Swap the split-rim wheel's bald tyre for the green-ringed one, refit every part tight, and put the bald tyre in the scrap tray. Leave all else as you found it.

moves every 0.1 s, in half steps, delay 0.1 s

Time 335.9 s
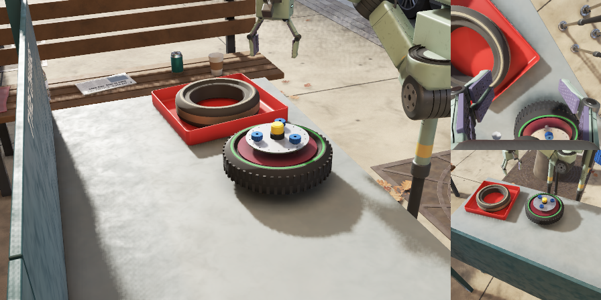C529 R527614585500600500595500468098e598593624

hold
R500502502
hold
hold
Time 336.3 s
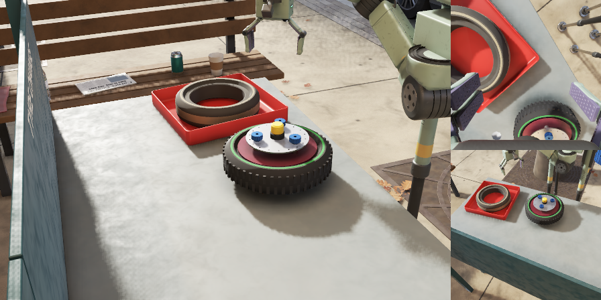C529 R527615585500600500595500468119e598593624

R500502502
hold
R500500500
hold
hold
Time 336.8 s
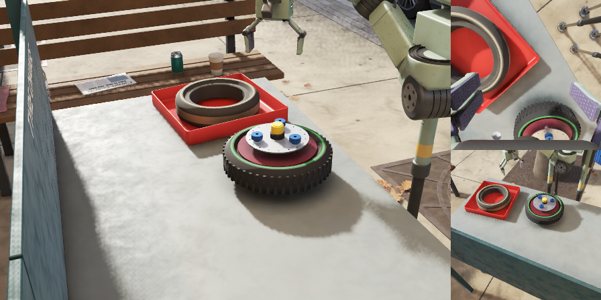C529 R527615585500600500595500468119e598593624

hold
hold
hold
hold
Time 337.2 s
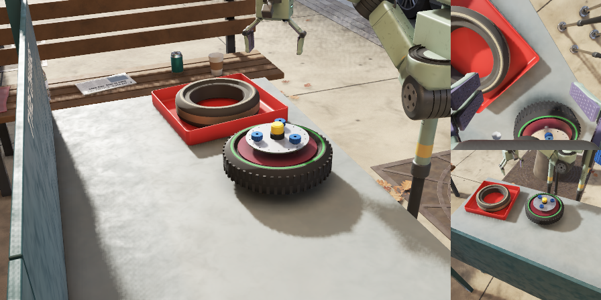C529 R527615585500600500595500468119e598593624

hold
hold
hold
hold
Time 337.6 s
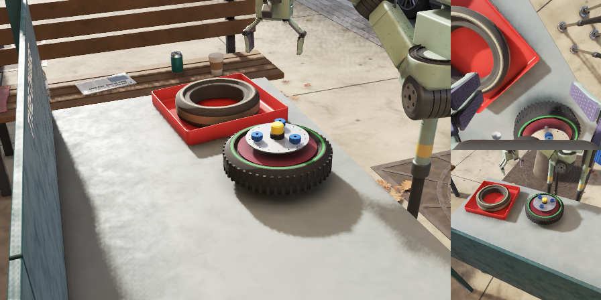C529 R527615585500600500595500468119e598593624

done
